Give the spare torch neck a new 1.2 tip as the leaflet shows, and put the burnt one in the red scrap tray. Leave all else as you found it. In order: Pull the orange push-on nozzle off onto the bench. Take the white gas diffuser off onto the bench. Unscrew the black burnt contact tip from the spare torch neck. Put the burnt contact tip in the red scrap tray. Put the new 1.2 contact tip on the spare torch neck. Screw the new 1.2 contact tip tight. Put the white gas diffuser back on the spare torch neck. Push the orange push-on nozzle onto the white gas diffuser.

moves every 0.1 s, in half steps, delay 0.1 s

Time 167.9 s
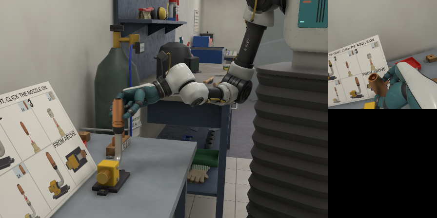C513 R469566507459556428414501550020t515524624i515572625m507545563r490543556l478542551e566558583

Rt500481500i500514500m500498507r500498506l500499503
Rt500488500i500508500m500498508r500499505l501498506
Rm499500506r500499503l500499505
Rt500501500m499501504r500500502l500500503
Rr500500502l500500502
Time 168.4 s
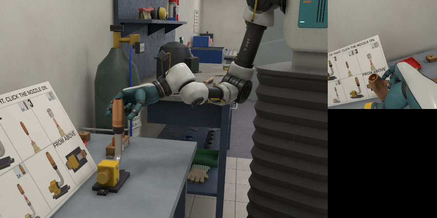C513 R469566507459556428414501550041t515508624i515585626m506543573r490541562l479540557e566558583

R501500498r500500502l500500502
Rm500500501r500500502
R503496502r500500502
R508490509
R518474529r500499501
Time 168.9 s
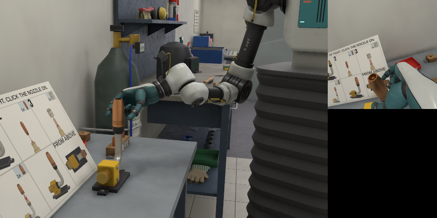C513 R469566508459556428414501550040t515509624i515585626m506544574r490541565l478540559e567557585

R530456550r500499501
R541444568
R545438574
R539446562
R529460542
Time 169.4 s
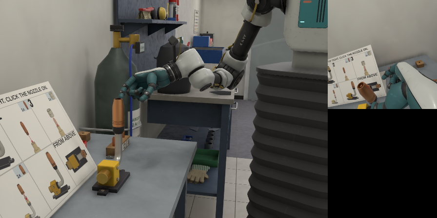C513 R479553524458556428414501550040t515509624i515585626m506544574r490540566l478540559e561543612

R516478519
hold
hold
hold
hold
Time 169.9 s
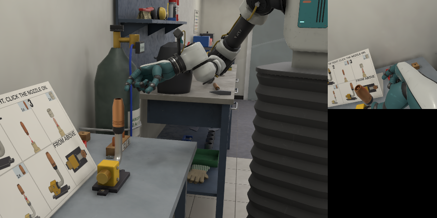C513 R480551527459556428414501550040t515509624i515585626m506544574r490540566l478540559e556536619

hold
hold
R499500494
hold
R501498496
hold
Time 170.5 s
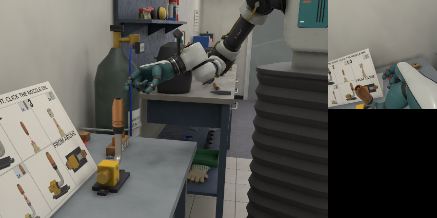C513 R480551527459556428414501550040t515509624i515585626m506544574r490540566l478540559e557536619

hold
hold
hold
hold
hold
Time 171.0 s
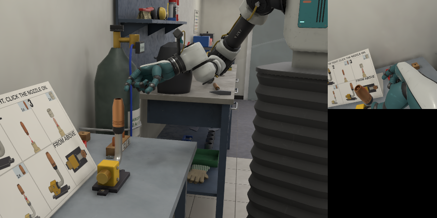C513 R480551527459556428414501550040t515509624i515585626m506544574r490540566l478540559e556536619

hold
hold
hold
hold
hold
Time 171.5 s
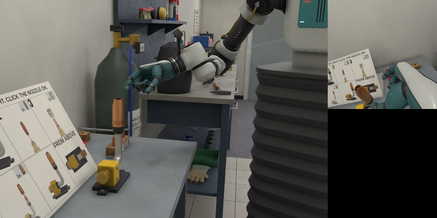C513 R480551527459556428414501550040t515509624i515585626m506544574r490540566l478540559e556536619

done
